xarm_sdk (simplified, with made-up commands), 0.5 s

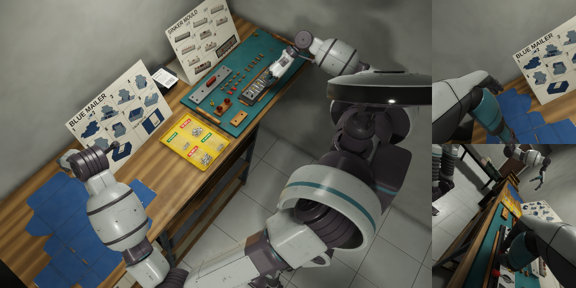R 438 -523 70, 30 2 -95, 22 97 9, 0, tips 21 44 153, 25 70 155, 9 55 79. L 728 371 264, 0 0 -100, -100 0 0, 119, tips 21 13 152, 30 -130 154, 6 -130 154. Base. Camera 91 633 1342, 26 -47 -84, -86 -52 3
right.set_servo_cartesian([437.8, -523.0, 70.3, 174.5, 16.8, 165.5])
right.set_gripper_position(0)
right.move_thumb(21.3, 44.2, 153.0)
right.move_index(24.7, 70.3, 155.5)
right.move_middle(9.0, 55.2, 78.8)
left.set_servo_cartesian([728.3, 371.0, 264.3, -180.0, 0.0, -90.0])
left.set_gripper_position(850)
left.move_thumb(21.4, 13.5, 151.9)
left.move_index(30.0, -129.6, 153.6)
left.move_middle(5.8, -130.1, 154.5)
base.move(0.0, 0.0, 0.0)

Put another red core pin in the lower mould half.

right.set_servo_cartesian([436.6, -523.0, 67.8, 174.6, 16.6, 165.5])
right.move_thumb(22.5, 56.9, 149.3)
right.move_index(26.2, 57.5, 151.2)
right.move_middle(9.0, 55.2, 78.7)
left.set_servo_cartesian([728.4, 371.0, 264.1, -180.0, 0.0, -90.0])
base.move(-0.1, -0.2, 0.0)
